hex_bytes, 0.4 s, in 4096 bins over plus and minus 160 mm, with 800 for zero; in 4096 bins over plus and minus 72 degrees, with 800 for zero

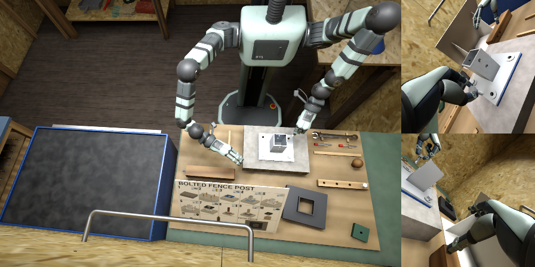R 56 991 296, 50 79 -36, 64 -62 -45, 81, tips 13 -10 103, 18 89 104, 3 90 105, -11 90 102. L 341 980 406, -9 98 -16, 46 19 87, 4, tips 13 -29 104, 13 -53 105, 5 -38 53, -8 -35 47. Base. Camera 1136, -8 92 39, 100 9 0

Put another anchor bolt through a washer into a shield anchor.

7FC800804800800800000800800800800800800800800800800800800864809921809806810FFF800800800800800800800800800800800800800800800
